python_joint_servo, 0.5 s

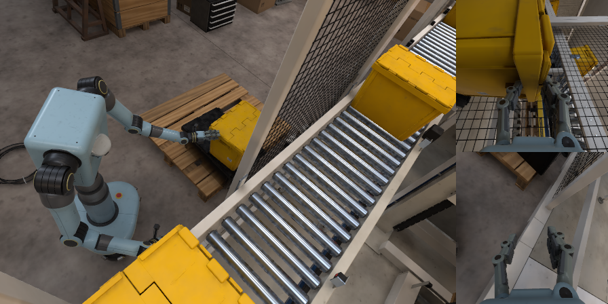R joints 2 14 76 58 -52 69, 452 -226 515, 46 52 -72, 89 -20 42, 58. L joints 26 12 49 -156 -21 76, 697 406 696, 98 22 1, 0 -6 100, 38. Torso joints 334. Camera 489 -727 2077, 16 58 -80, 98 -1 19
right.servo_j([0.032, 0.237, 1.334, 1.016, -0.904, 1.212])
right.gripper.move(0.058)
left.servo_j([0.451, 0.203, 0.853, -2.730, -0.372, 1.319])
left.gripper.move(0.038)
torso.move(0.334)

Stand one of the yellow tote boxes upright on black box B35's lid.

right.servo_j([0.031, 0.237, 1.337, 1.015, -0.905, 1.213])
left.servo_j([0.437, 0.200, 0.859, -2.746, -0.390, 1.324])
left.gripper.move(0.055)
